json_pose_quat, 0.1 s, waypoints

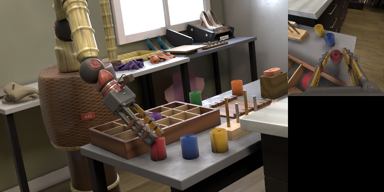R 808 121 81, 49 48 -73, 70 -71 0, 50. Camera 2051 -202 498, -95 24 -23, 27 95 -14
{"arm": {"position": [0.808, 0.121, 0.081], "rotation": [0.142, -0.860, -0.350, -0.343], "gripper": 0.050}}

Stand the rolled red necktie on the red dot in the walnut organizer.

{"arm": {"position": [0.803, 0.122, 0.106], "rotation": [0.146, -0.860, -0.348, -0.344], "gripper": 0.047}}
